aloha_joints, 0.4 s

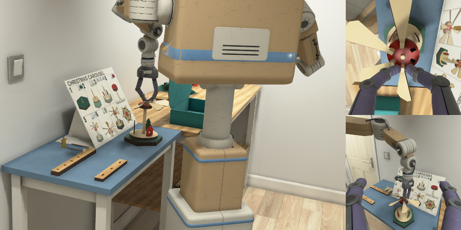R joints 31 38 -14 104 -65 26 139, 400 -113 1252, 12 99 -7, 99 -12 -2, 126, tips 0 -74 146, 0 74 147. L joints 89 3 -121 62 -59 14 30, 458 134 984, 0 -4 -100, 55 84 -3, 7, tips 0 12 146, 0 -12 146. Torso joints 680. Base. Camera -1459 659 1467, 91 -31 -27, -30 -95 7
[1.556, 0.054, -2.109, 1.078, -1.037, 0.243, 0.519, 0.06, 0.000, 0.012, 0.146, 0.000, -0.012, 0.146, 0.544, 0.659, -0.239, 1.814, -1.134, 0.445, 2.434, 1.00, 0.000, -0.074, 0.146, 0.000, 0.074, 0.147, 0.680, 0.000, 0.000, 0.000]

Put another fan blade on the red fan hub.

[1.593, 0.083, -2.083, 1.135, -1.063, 0.241, 0.537, 0.08, 0.000, 0.014, 0.146, 0.000, -0.013, 0.146, 0.544, 0.659, -0.238, 1.815, -1.134, 0.445, 2.435, 1.00, 0.000, -0.074, 0.146, 0.000, 0.074, 0.147, 0.680, 0.000, 0.000, 0.000]
